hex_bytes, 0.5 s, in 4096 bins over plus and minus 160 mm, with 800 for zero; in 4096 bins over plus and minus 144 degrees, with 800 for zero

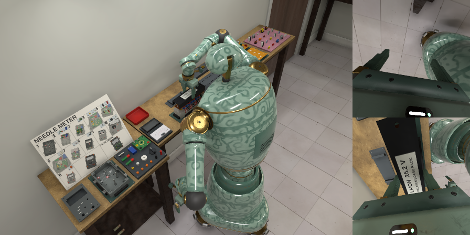R 0 1072 1236, 0 100 1, 71 1 -71, 58. L -51 1486 757, 0 100 0, 70 0 72, 110. Base. Camera 1983, -5 71 70, 100 7 0

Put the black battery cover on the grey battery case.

80A82087880080080082D800800800800800800000800800800
